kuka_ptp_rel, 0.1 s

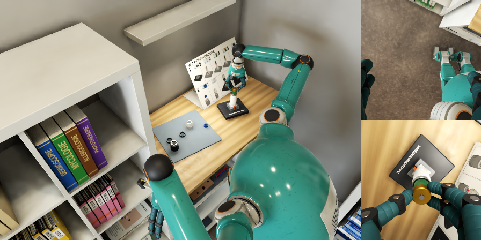R joints 103 126 -73 109 111 -91 7, 355 -515 170, 0 1 -100, 100 3 0, 17, tips 0 -18 145, 12 17 146, -12 15 146. L joints 73 137 -8 118 -34 106 -55, 265 339 345, 1 -1 -100, 0 -100 1, 126, tips 0 75 145, 12 -74 147, -12 -74 147. Torso joints 381. Base. Camera 11 621 1120, 38 -59 -71, -87 -48 -6

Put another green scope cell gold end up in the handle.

R: PTP_REL {A1 -0.15, A2 0.03, A3 -0.21, A4 0.13, A5 -0.07, A6 0.37, A7 -0.02}
R: GRIP(2.5)
